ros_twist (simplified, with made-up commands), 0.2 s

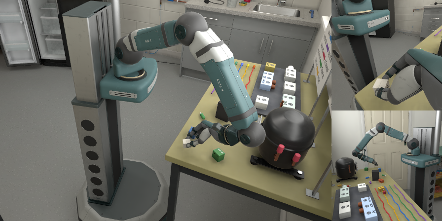R 343 -253 50, -71 -13 -70, -18 98 0, 9, tips 15 28 124, 15 62 125, 7 44 65. Base. Camera 343 -941 643, -11 82 -57, 98 17 5

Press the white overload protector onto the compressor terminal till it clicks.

twist: {linear: {x: 0.000, y: 0.000, z: 0.000}, angular: {x: 0.00, y: 0.00, z: 0.00}}
gripper: {position: 0.000}
thumb: {thumb_x: 0.000, thumb_y: 0.000, thumb_z: 0.000}
index: {index_x: 0.000, index_y: 0.000, index_z: 0.000}
middle: {middle_x: 0.000, middle_y: 0.000, middle_z: 0.000}
cmd_vel: {linear: {x: 0.001, y: 0.000}, angular: {z: -0.02}}
